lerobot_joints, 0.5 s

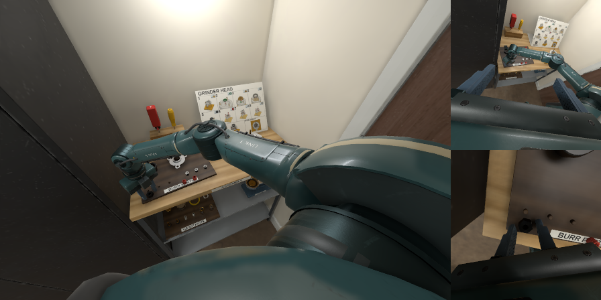R joints 76 1 -102 47 -92 72 32, 556 -19 33, -1 -1 -100, 27 -96 1, 36. L joints 114 64 -41 121 -60 91 44, 295 183 587, 54 -59 -60, -60 -77 21, 110. Torso joints 488. Base. Head -38 42. Camera 95 -52 573, 58 -46 -67, -62 -78 0
{"right_j1.pos": 76.4, "right_j2.pos": 1.1, "right_j3.pos": -102.2, "right_j4.pos": 47.1, "right_j5.pos": -91.8, "right_j6.pos": 72.2, "right_j7.pos": 32.0, "right_grip.pos": 33, "left_j1.pos": 114.3, "left_j2.pos": 64.5, "left_j3.pos": -40.7, "left_j4.pos": 120.9, "left_j5.pos": -59.7, "left_j6.pos": 91.1, "left_j7.pos": 44.0, "left_grip.pos": 100, "t1.pos": 488.0, "forward.pos": 0.0, "left.pos": 0.0, "turn_left.pos": 0.0, "pan.pos": -38.3, "tilt.pos": 42.0}

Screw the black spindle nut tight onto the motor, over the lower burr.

{"right_j1.pos": 75.7, "right_j2.pos": 0.6, "right_j3.pos": -102.4, "right_j4.pos": 46.1, "right_j5.pos": -92.1, "right_j6.pos": 71.5, "right_j7.pos": 31.7, "right_grip.pos": 15, "left_j1.pos": 114.3, "left_j2.pos": 64.5, "left_j3.pos": -40.7, "left_j4.pos": 120.9, "left_j5.pos": -59.6, "left_j6.pos": 91.1, "left_j7.pos": 44.0, "left_grip.pos": 100, "t1.pos": 488.0, "forward.pos": 0.0, "left.pos": 0.0, "turn_left.pos": 0.0, "pan.pos": -38.3, "tilt.pos": 42.0}
